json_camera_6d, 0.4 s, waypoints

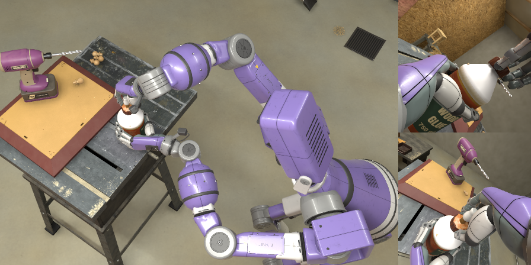R -207 -81 1441, -2 50 86, -75 -58 32, 24, tips 18 26 124, 25 69 126, 4 60 123, -12 61 122. L -220 -42 1519, -53 -74 41, 85 -46 27, 67, tips 16 -3 125, 19 -85 125, 3 -85 126, -13 -86 122. Camera 2325, 2 -49 -87
{"right": {"position": [-0.207, -0.081, 1.441], "rotation": [-0.661, 0.642, -0.389, -0.751, -0.578, 0.320], "gripper": 0.024, "thumb": [0.018, 0.026, 0.124], "index": [0.025, 0.069, 0.126], "middle": [0.004, 0.060, 0.123], "ring": [-0.012, 0.061, 0.122]}, "left": {"position": [-0.220, -0.042, 1.519], "rotation": [0.010, -0.489, -0.872, 0.850, -0.455, 0.265], "gripper": 0.067, "thumb": [0.016, -0.003, 0.125], "index": [0.019, -0.085, 0.125], "middle": [0.003, -0.085, 0.126], "ring": [-0.013, -0.086, 0.122]}}

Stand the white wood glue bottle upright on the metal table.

{"right": {"position": [-0.208, -0.080, 1.440], "rotation": [-0.761, 0.552, -0.339, -0.648, -0.664, 0.372], "gripper": 0.008, "thumb": [0.027, 0.068, 0.103], "index": [0.020, 0.036, 0.112], "middle": [0.004, 0.055, 0.121], "ring": [-0.012, 0.062, 0.122]}, "left": {"position": [-0.219, -0.044, 1.519], "rotation": [0.018, -0.491, -0.871, 0.769, -0.550, 0.326], "gripper": 0.052, "thumb": [0.014, -0.043, 0.122], "index": [0.020, -0.057, 0.120], "middle": [0.004, -0.069, 0.122], "ring": [-0.013, -0.077, 0.121]}}
